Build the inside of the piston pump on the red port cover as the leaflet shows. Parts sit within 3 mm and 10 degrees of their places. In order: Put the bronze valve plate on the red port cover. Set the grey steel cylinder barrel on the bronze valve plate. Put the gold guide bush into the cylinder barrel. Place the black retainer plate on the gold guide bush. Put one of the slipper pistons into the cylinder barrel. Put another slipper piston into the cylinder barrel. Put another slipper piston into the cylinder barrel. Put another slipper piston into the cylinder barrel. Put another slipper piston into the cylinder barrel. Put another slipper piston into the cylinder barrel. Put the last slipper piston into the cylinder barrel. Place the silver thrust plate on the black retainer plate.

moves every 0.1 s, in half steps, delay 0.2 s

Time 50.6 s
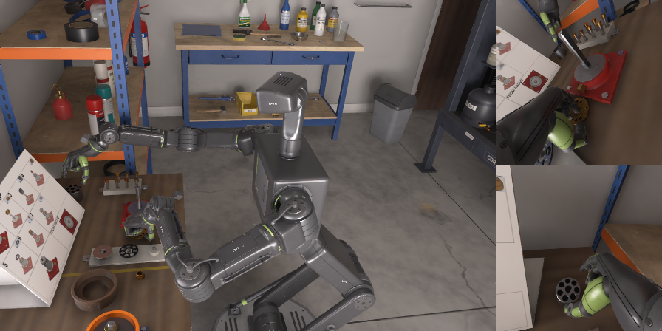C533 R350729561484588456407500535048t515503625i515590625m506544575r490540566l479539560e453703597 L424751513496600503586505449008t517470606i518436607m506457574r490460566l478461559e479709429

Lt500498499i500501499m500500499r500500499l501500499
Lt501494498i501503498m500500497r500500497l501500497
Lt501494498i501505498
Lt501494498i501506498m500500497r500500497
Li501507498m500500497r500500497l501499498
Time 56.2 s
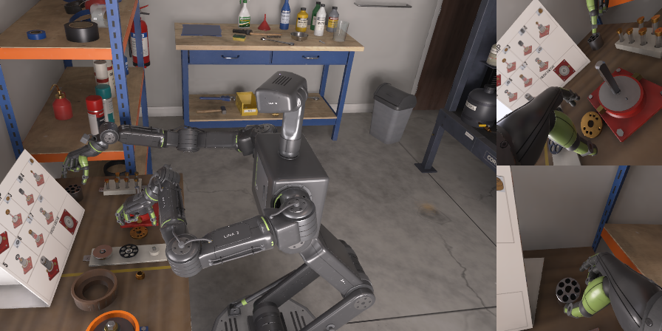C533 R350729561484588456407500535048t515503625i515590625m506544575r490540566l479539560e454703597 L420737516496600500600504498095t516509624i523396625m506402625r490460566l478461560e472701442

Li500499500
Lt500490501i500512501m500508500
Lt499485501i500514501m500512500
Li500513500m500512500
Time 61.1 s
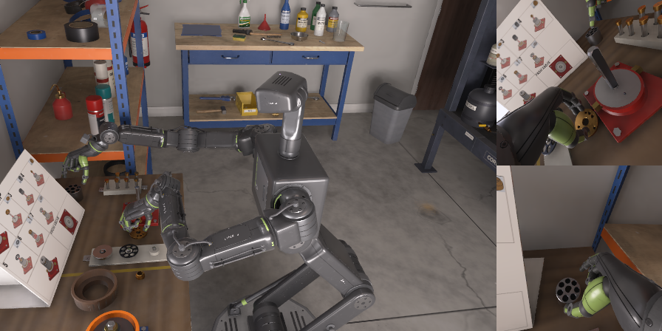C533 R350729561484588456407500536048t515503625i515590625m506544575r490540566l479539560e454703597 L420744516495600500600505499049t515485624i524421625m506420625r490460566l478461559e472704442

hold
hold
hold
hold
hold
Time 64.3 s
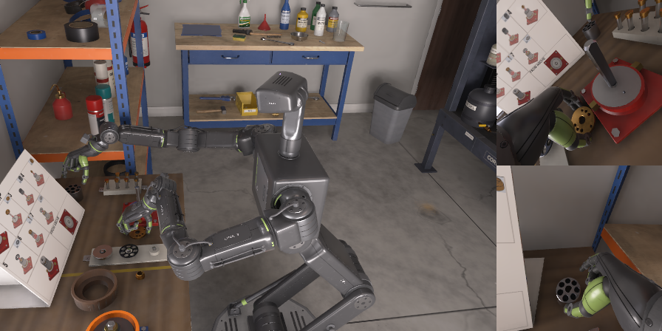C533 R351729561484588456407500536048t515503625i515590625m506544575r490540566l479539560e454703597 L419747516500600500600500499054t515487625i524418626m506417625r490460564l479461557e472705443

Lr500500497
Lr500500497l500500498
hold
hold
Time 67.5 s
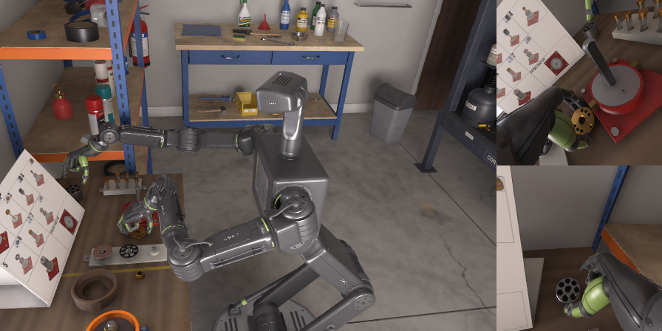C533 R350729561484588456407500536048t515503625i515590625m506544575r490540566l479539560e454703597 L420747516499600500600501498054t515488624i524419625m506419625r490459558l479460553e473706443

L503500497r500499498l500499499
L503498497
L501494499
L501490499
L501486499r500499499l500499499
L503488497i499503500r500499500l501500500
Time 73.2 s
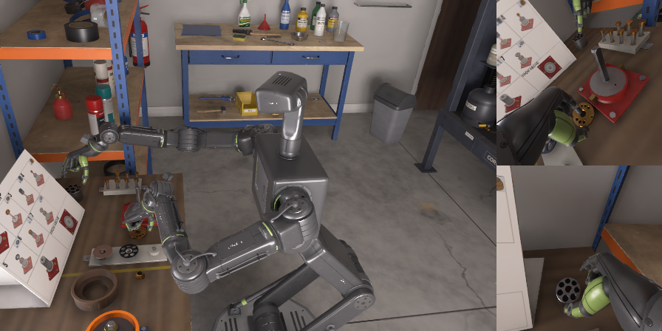C533 R350729561484588456407500535048t515503625i515590625m506544575r490540566l479539560e454703597 L425742514508599512598495480016t515475624i515431626m506457575r490460566l478461560e476706433

L501506499
L503508497
L503506497
hold
hold
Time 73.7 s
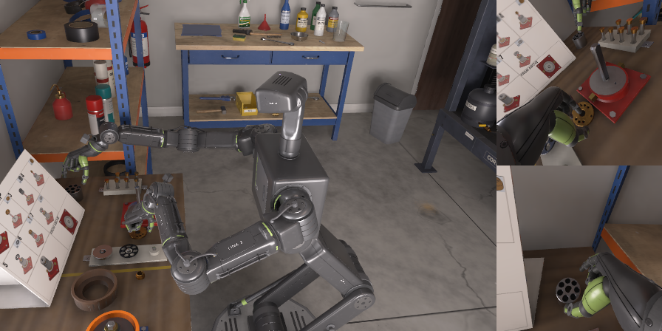C533 R350729561484588456407500536048t515503625i515590625m506544575r490540566l479539560e454703597 L425744514508599513598495480016t515475624i515431626m506457575r490460566l478461560e477707433

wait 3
L503506500
L503512500
L506514500
L507512498
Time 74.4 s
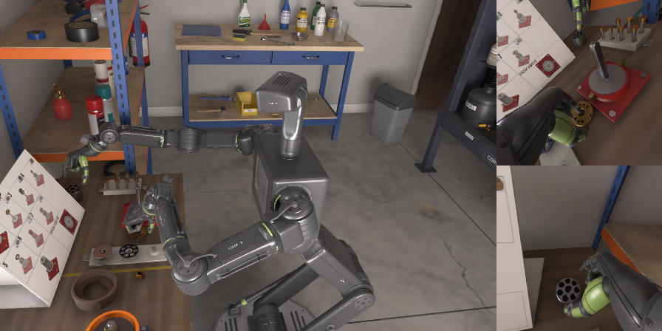C533 R350729561484588456407500536048t515503625i515590625m506544575r490540566l479539560e454703597 L425745514508599513598495480016t515475624i515431626m506457575r490460566l478461560e477708433

L513506498
L521502498
L533502498
L542502499499502499500
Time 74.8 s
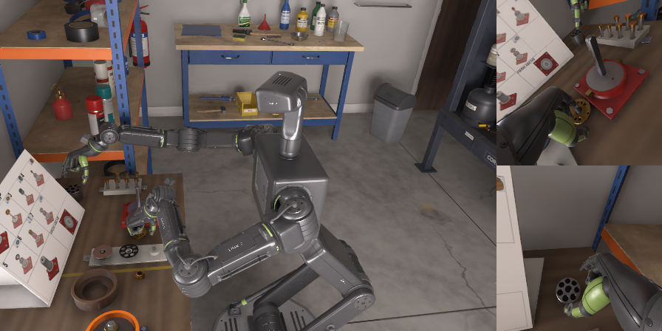C533 R350729561484588456407500535048t515503625i515590625m506544575r490540566l479539560e454703597 L427747514507599513598495480017t515475624i515430626m506457575r490460566l478461560e478709432

L551502502499506499500i500503499e507502487
L555502503501506499500e508502486
L558502503501506499500
L558500503499506499500i500502500
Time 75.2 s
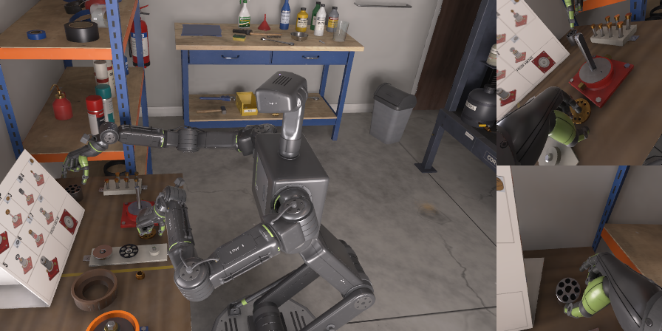C533 R350729561484588456407500535048t515503625i515590625m506544575r490540566l479539560e454703597 L437747515507599513597496477016t515475624i515431625m506457575r490460566l478461560e479710429

L557500511499508499500
L553500518499510499500
L544500529500512497500
L536502541501514499500i501502500
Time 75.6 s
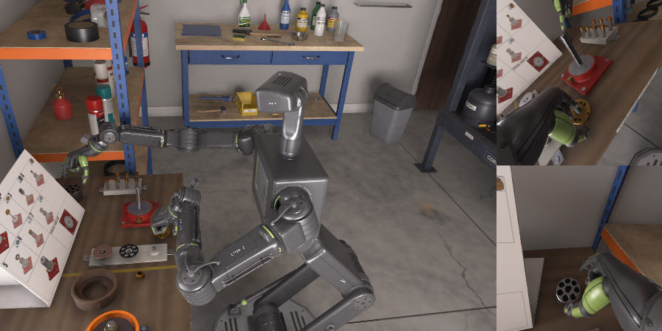C533 R350729561484588456407500536048t515503625i515590625m506544575r490540566l479539560e454703597 L448747517508599512596495472016t515475624i515431625m506457575r490460566l478461560e480712429

L526502545500512500500
L518500545500508500500
L509500542
L503500540e485496536
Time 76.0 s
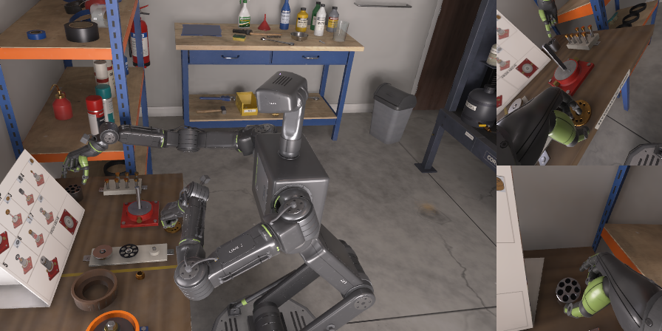C533 R350729561484588456407500535048t515503625i515590625m506544575r490540566l479539560e454703597 L454747526509599511593495464015t515475624i516433625m506457574r490460566l478461560e478713436

L502500530i499498500
L502500518
L502500510i499497501
L502500507i500496501
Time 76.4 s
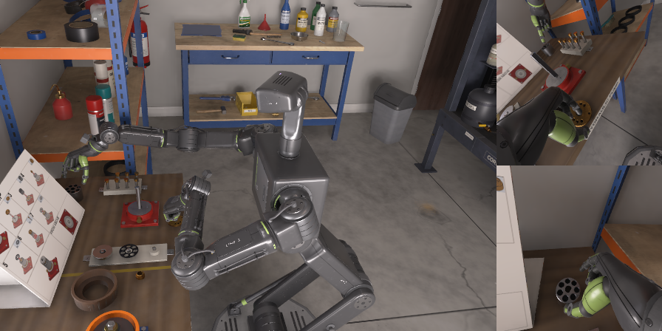C533 R350729561484588456407500536048t515503625i515590625m506544575r490540566l479539560e454703597 L454747533510599511593495464015t515475624i515434625m506457574r490460566l478461560e475712442

hold
Li500496501
Li499495501
hold
hold
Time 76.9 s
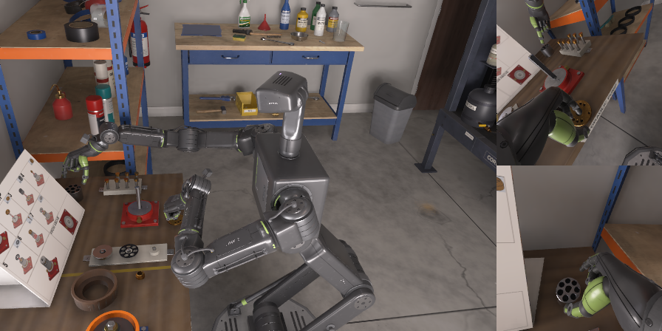C533 R350729561484588456407500536048t515503625i515590625m506544575r490540566l479539560e454703597 L454747534509599511593495464015t515475624i515433625m506457574r490460566l478461560e475712443

Li499494501
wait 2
L506500500i500493501
L510500498
L514502500500500503500
L516502498502500507500
L516506498506500514500i500498500
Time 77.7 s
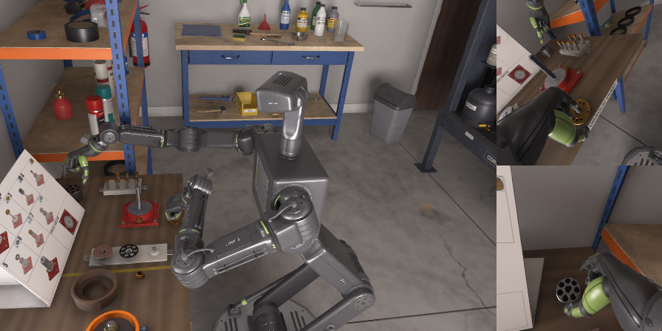C533 R350729561484588456407500535048t515503625i515590625m506544575r490540566l479539560e454703597 L455747534508599512593497464018t515475624i515428626m506457575r490460566l478461560e475713443

L511508497509498523500i500501500
L510508496510496527500i500503500
L508508497510496527500i500504500
L507508498509498525500i500505499
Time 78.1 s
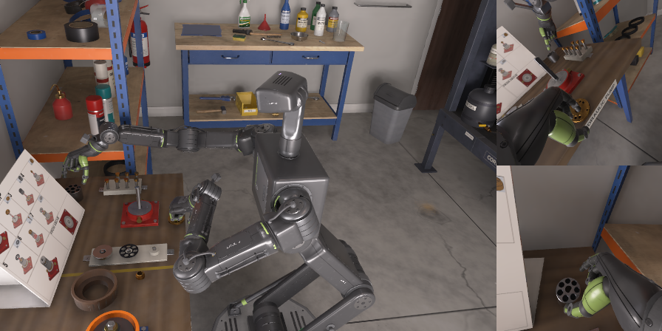C533 R350729561484588456407500535048t515503625i515590625m506544575r490540566l479539560e454703597 L457748534493598518593513466019t515475624i515426626m506457575r490460566l478461560e478717440

L506506497507498521500i500505499
Li501506499
hold
Li501506499
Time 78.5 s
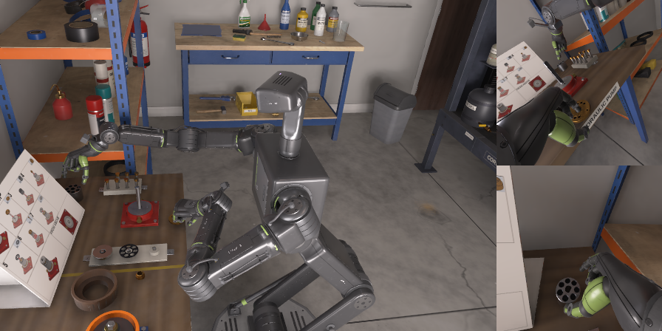C533 R350729561484588456407500536048t515503625i515590625m506544575r490540566l479539560e454703597 L457749534478595523591528469018t515475624i515428626m506457574r490460566l478461560e480721439

L503500500500500500500t500496500i500502499
Li500501500
hold
Lt500497500i500499500
Lt500497500
L501500499t500497500
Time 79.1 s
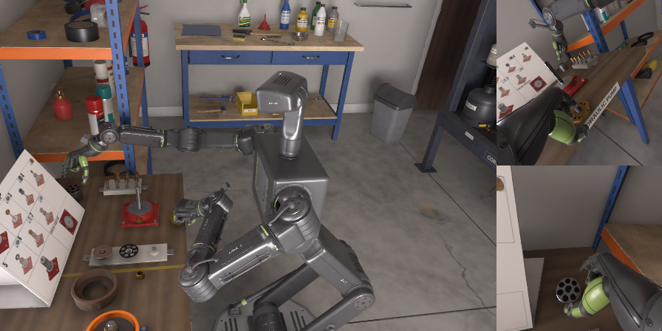C533 R350729561484588456407500535048t515503625i515590625m506544575r490540566l479539560e454703597 L457749534478595523591528469013t515471624i515429625m506457575r490460566l478461560e480721439

Lt500497500
Li501504500m500500499r500500499
Lt500493498i501510499m500500497r500500497l501500498
Lt501487495i502516496
Lt501487495i502517496m500500497r500500497l501500497
Lt501486496i502516496m500500497r500500497
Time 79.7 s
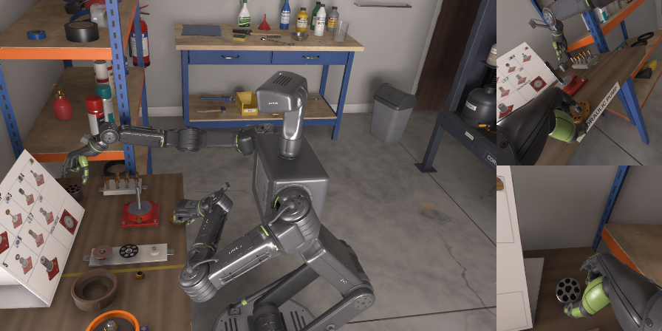C533 R350729561484588456407500536048t515503625i515590625m506544575r490540566l479539560e454703597 L457749534478595523591528469006t516466623i515432625m506457572r490460564l479461558e480721439

Lm500500497l500500497
L501500499500500500500i502514496m500500497r500500497
Li502515496m500500497r500500497l500500498
Lt500487495m500500497l500499498
Lm500500497r500499497l500499498
hold
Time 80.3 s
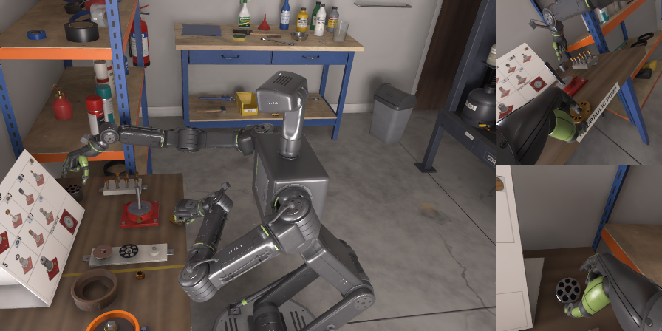C533 R350729561484588456407500536048t515503625i515590625m506544575r490540566l479539560e454703597 L457749534478595523591529469005t516465623i515433625m506457566r491460559l479460554e480721439

Lm500499498l500499498
Lm500499498r499499499
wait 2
L501496499m500499499r500499499l500499499
L501492499
L500488497
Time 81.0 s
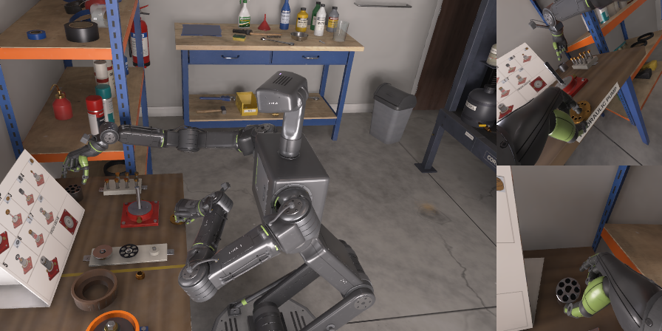C533 R350729561484588456407500535048t515503625i515590625m506544575r490540566l479539560e454703597 L457749534478595523591528469006t516465623i515433625m506455563r490458557l478459551e480721439

L501486499t501489497i502511497r500499500
L503486497t500494499i501506499
L501490499t500495499i500504499e494490500
L501492499t500494498i500506498e494490500
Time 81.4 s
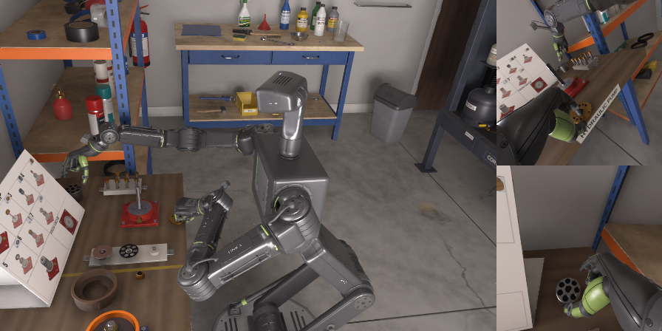C533 R350729561484588456407500535048t515503625i515590625m506544575r490540566l479539560e454703597 L457747534478595523591528469002t516463623i516437624m506455562r490457556l478458551e480720439

Lt501494498i501506498
Lt501495498i501506498
Lt499510503i499496503m500502512r500503510l501503509
hold
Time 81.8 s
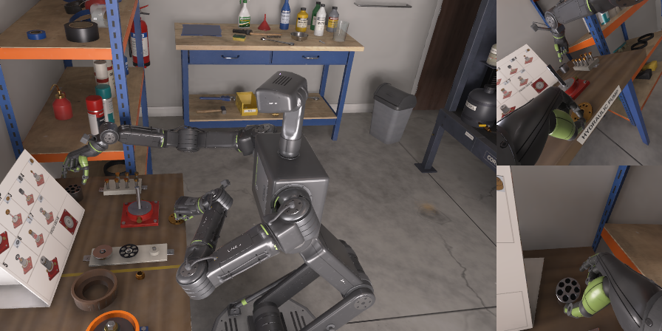C533 R350730561484588456407500536048t515503625i515590625m506544575r490540566l479539560e454703597 L457746534478595523591528469000t516456621i517443622m506455562r490457556l478458551e479719439

Li499496502
Lm500500502r500500502l500500502
Li500501500m500500501r500500501
hold
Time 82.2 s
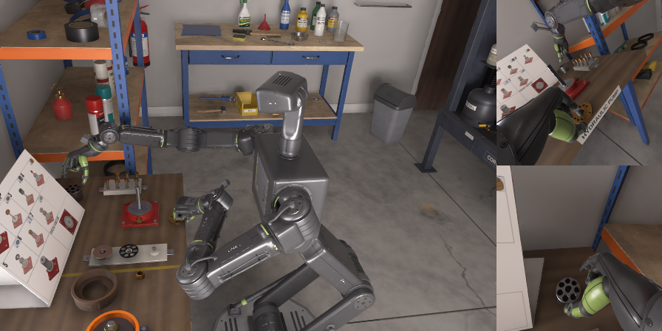C533 R350729561484588456407500536048t515503625i515590625m506544575r490540566l479539560e454703597 L457746534478595523591528469004t515467624i516439625m507457574r490460566l479461559e479719439

hold
R521486495500490500500i500499500 L501470499
R544476492501480499500t500504500i501494500m500500499l500500499 L500442494499502501500t500506500i499494500
R564472492503472497500t500499500i500499500l499500500 L494440475492508503500t500513500i499487500
R576474488501466496500t500506500i500494500r500500499l500500499 L484454448483516506500
R582478485501464496500t500499500i500502500r500500501l500500501 L476472430477522506500i500492500e512440422
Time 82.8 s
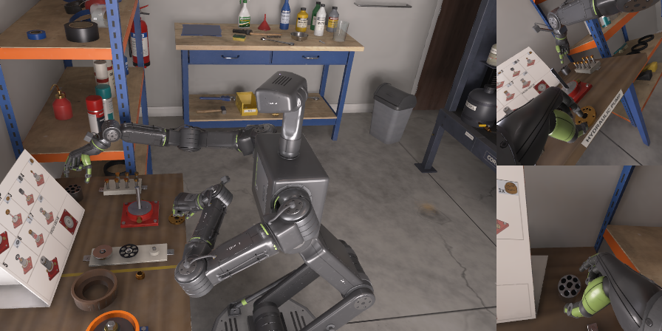C533 R357727560489589456403501526045t515505625i515587625m506544574r490540566l479539559e457705604 L457738533478595522590529467008t515470624i515437625m507457574r490460566l479461559e477713438

R585486485503464497500i500502500m500500501 L473484421475524506500e523442416
R586492483503462497500t500498500r500500501 L472488420475526509500e533448420
R587496485503462497500 L473490421475526509500e539452423
R587498485503462497500 L473492421475524506500
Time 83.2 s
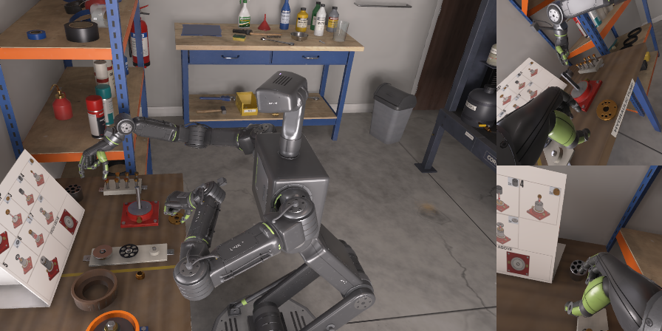C533 R375723557502590456400502500046t515505625i515588625m506544574r490540567l478539560e463707614 L451733517475596509581526448023t515480624i515426626m507457574r490460566l479461559e482701421

R587496485501462496500 L473490421473524507500
R587496485501462496500 L473490421475526509500
R587496485503464497500 L473492421475526509500
R586498483504464496500 L472494420475524509500
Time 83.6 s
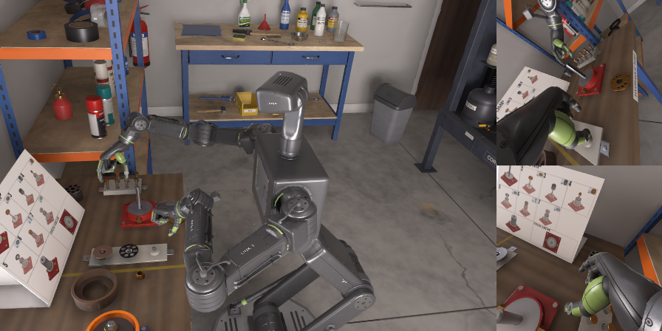C533 R395723555515591461404504472046t515505625i515589625m506544575r490540567l478539560e469709622 L444731499469595495568518429023t515480624i515426626m507457574r490460566l479461559e491692407

R586498483504462496500e519496521 L473498418475524509500
R586498483503462497500e519494521 L475508417475526509500
R587498485503464497500 L475516420478524512500
R589498483503464497500 L479518432483518512500
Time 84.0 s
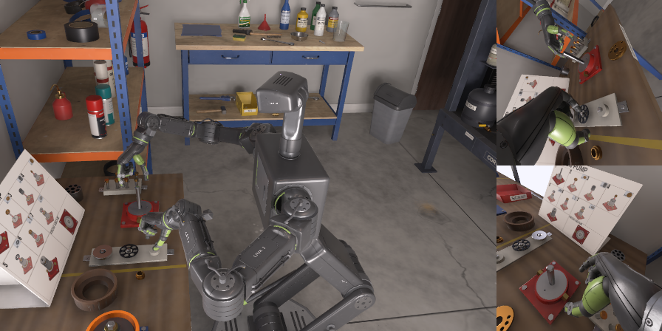C533 R414723552526592470416507447046t515505625i515589625m506544575r490540567l478539560e474708627 L437731481461590483552507415023t515480624i515426626m507457574r490460566l479461559e502686398

R587500482503462497500 L487518454487512507500
R585510485503462497500 L494510477494506503500
R583522486503464497500 L498504493499502501500
R578542486503466497500
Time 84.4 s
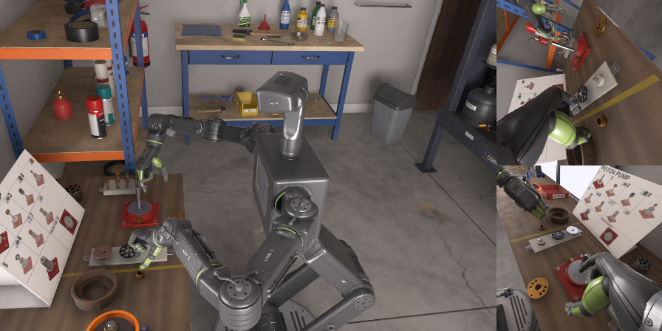C533 R433724549535592481434509425046t515505625i515589625m506544575r490540567l478539560e478708630 L433735468453585479541500409023t515480624i515426626m507457574r490460566l479461559e508687395

R571558488504466499500
R555558489503472500500
R538550492501482499500
R523536497501490499500
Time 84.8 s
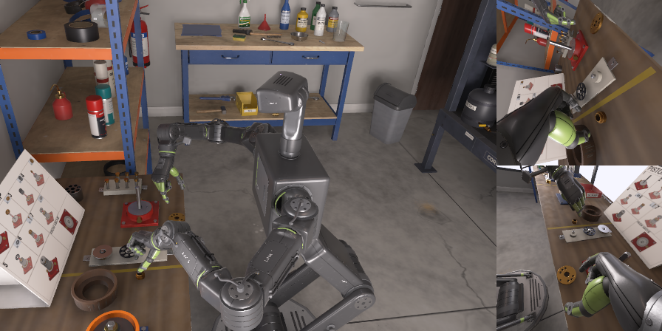C533 R450734547539592493456512411046t515505625i515589625m506544575r490540567l478539560e481712631 L433735468452585479541500409023t515480624i515426626m507457574r490460566l479461559e508687394

R510520498
R504510499
R501506499
hold
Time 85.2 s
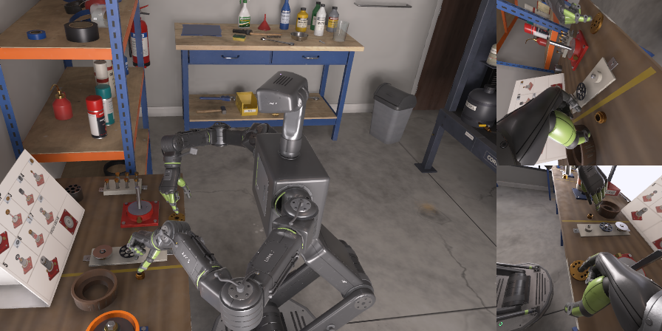C533 R454741546540592496462513409046t515505625i515589625m506544575r490540567l478539560e483714631 L433735468452585479541500409023t515480624i515426626m507457574r490460566l479461559e508687394

hold
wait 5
R500502494501498501500
R498506487
R498508490
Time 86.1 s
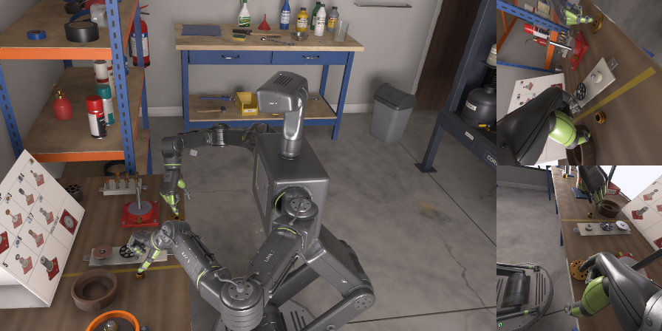C533 R454742546540592496461513409046t515505625i515589625m506544575r490540567l478539560e482715631 L433735468452585479541500409023t515480624i515426626m507457574r490460566l479461559e508687395

R500508497
R503510500
R503510503
R499504510500502500500
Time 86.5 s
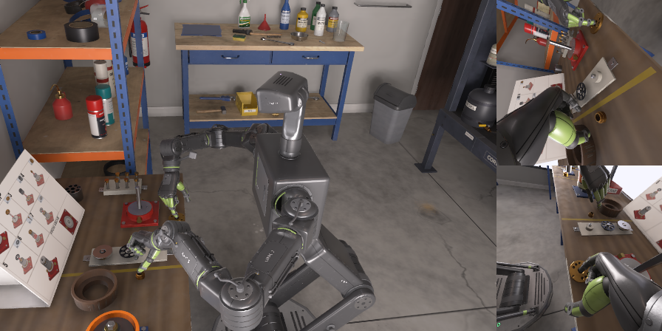C533 R453744544539592497462513408046t515505625i515589625m506544575r490540567l478539560e482716630 L433735468452585479541500409023t515480624i515426626m507457574r490460566l479461559e508687395

R496500521499506501500
R495498534499512501500
R496498544500516500500
R496498550500518500500
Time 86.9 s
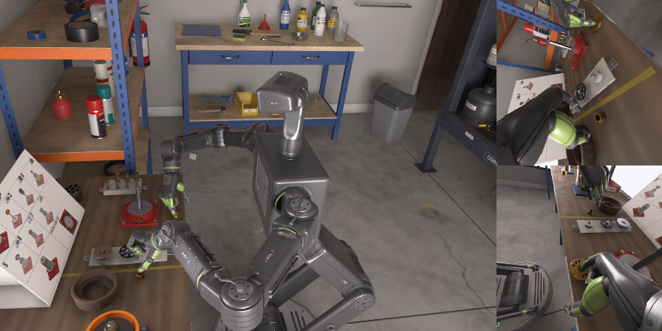C533 R452746547539592495459512410047t515505625i515590625m506544575r490540567l478539560e486714633 L433735468452585479541500409023t515480624i515426626m507457574r490460566l479461559e508687394

R498498551500518500500i500499500
R498498548500520500500
R499498544501522501500
R501498540501526501500
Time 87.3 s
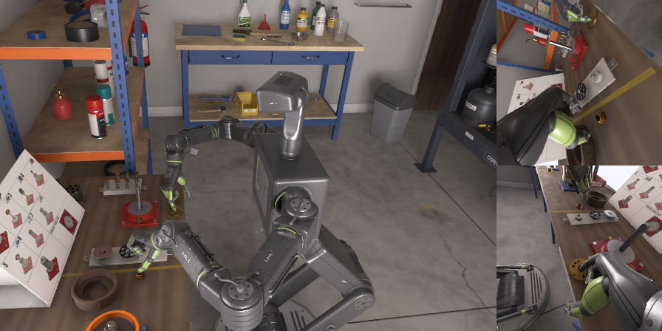C533 R451746558538592489447512416047t515505625i515590625m506544575r490540567l478539560e495706641 L433735468452585479541500409023t515480624i515426626m507457574r490460566l479461559e508687394

R502498538500528500500i499498500
R502498538500528500500
R503498537500528500500
R503498537500528500500
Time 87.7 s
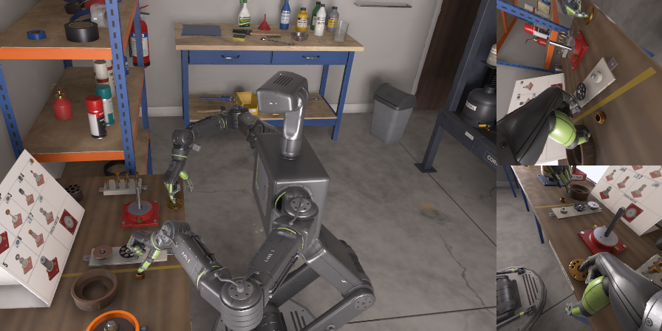C533 R451746567535592482431512429046t515505625i515589625m506544575r490540567l478539560e504694648 L433735468452585479541500409023t515480624i515426626m507457574r490460566l479461559e508687395

R503498537500528500500
R503498534500528500500
R502498533501528501500
R500498534501528501500i500500501
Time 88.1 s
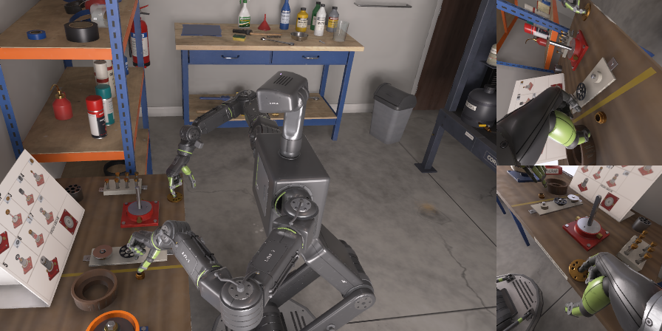C533 R451746574531592475417512445046t515505625i515588625m506544575r490540567l478539560e511677650 L433735468452585479541500409023t515480624i515426626m507457574r490460566l479461559e508687395

R500498534500528500500
R502498533500528500500i500501500
R502498533500528500500
R502498533500528500500
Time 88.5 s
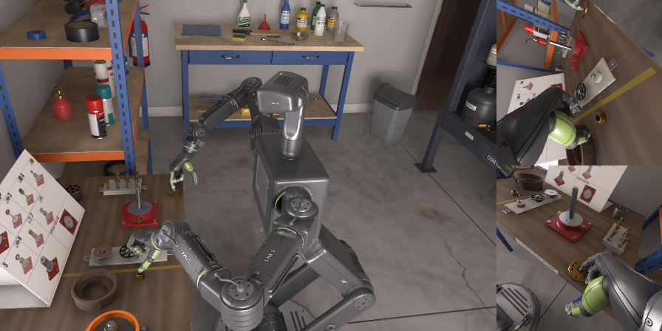C533 R450746582524592469407512464046t515505625i515589626m506544575r490540567l478539560e515665648 L433735468452585479541500409023t515480624i515426626m507457574r490460566l479461559e508687395

R500498531500528500500
R500498531500528500500
R499498533501528499500
R498498531503530500500
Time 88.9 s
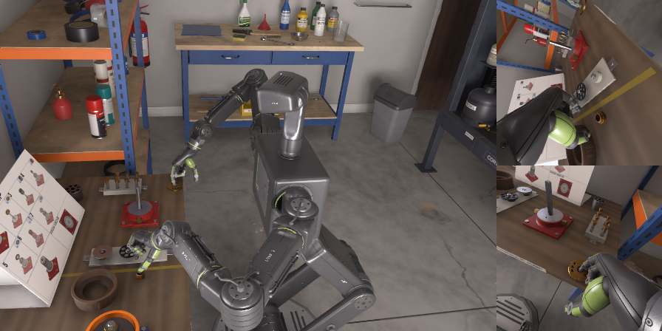C533 R450746589517592464402512485046t515505625i515589626m506544575r490540567l478539560e518656646 L433735468452585479541500409023t515480624i515426626m507457574r490460566l479461559e508687395

R499498530501528501500
R499498524499524501500
R499498518500518500500
R499498510500510500500
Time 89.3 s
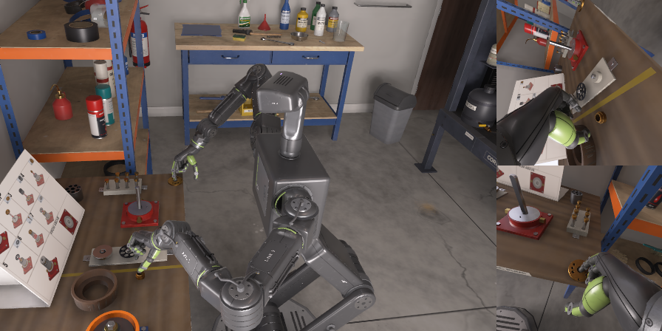C533 R449746595509592462401512506046t515505625i515589626m506544575r490540567l478539560e522654645 L433735468452585479541500409023t515480624i515426626m507457574r490460566l479461559e508687395

R500498503 L501498499
hold
hold
hold
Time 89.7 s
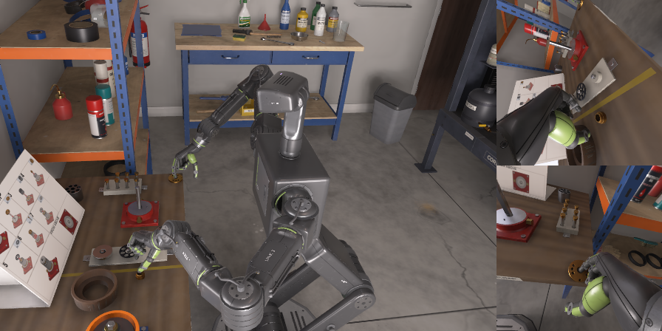C533 R449746597507592461402512512046t515505625i515589625m506544575r490540567l478539560e523654646 L433735468452585479541500409023t515480624i515426626m507457574r490460566l479461559e508687395

Ri500500499
hold
hold
hold
Ri500500501
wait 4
R503500503500504500500
R504500504500508500500
R506498506500510500500
R506498508497508500500
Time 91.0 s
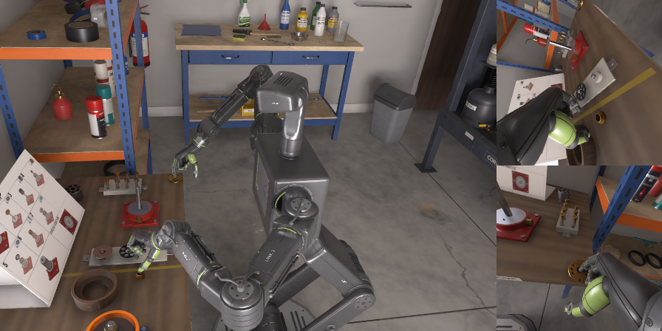C533 R449746598506592461402513514046t515505625i515589626m506544575r490540567l478539560e524655646 L433735468452585479541500409023t515480624i515426626m507457574r490460566l479461559e508687394

R504498510497508500500
R506498508500510500500
R506498508500510500500
R506500508499508501500i499501500
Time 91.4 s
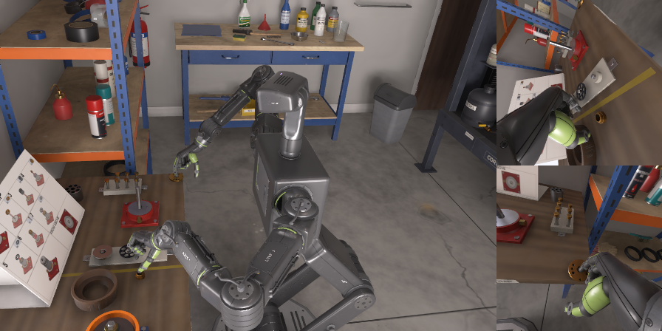C533 R449746599503591459403513521046t515505625i515589626m506544575r490540567l478539560e526655646 L433735468452585479541500409023t515480624i515426626m507457574r490460566l479461559e508687394

R504500507499508501500i499501499
R504498507500508500500
R504498507499508499500
R504498504499506499500
